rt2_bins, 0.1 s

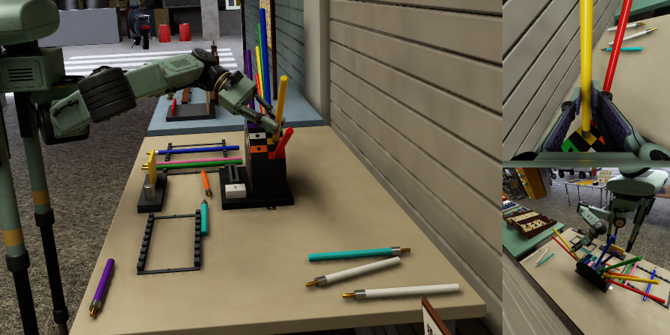R 752 -109 1024, 70 -48 -53, -71 -47 -53, 14. Base. Camera 586 -1488 1351, 7 95 -30, 100 -9 -4

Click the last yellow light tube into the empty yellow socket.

0 128 129 127 126 128 128 201 128 128 128
